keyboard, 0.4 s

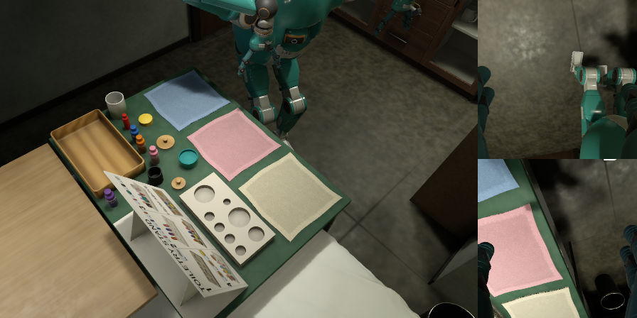R 116 856 1022, 0 100 0, 91 0 40, 126, tips 0 -75 146, 12 74 147, -12 74 147. L 654 835 1261, 0 100 0, -91 0 -41, 126, tips 0 75 145, 12 -74 147, -12 -74 147. Base. Camera 1057, 4 81 58, 100 -5 0

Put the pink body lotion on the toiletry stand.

B 126 30 -11.4
